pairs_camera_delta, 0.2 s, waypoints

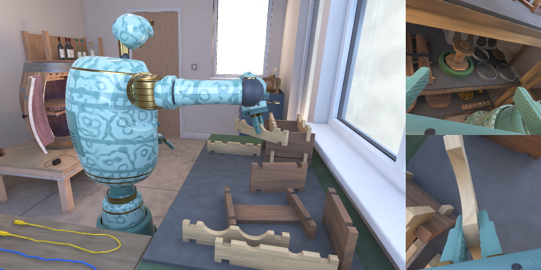R 242 -18 1053, 23 97 1, -77 19 -61, 15. L -215 75 1409, 69 54 -49, -59 4 -80, 110. Base. Camera 487, 1 -95 -30

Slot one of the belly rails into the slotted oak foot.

R: position x=-4 y=+8 z=-25 rotation rx=+0.0 ry=-1.9 rz=-0.6 grip=-14 | L: position x=+0 y=+0 z=+0 | base forward=+0 left=+0 turn_left=+0.0
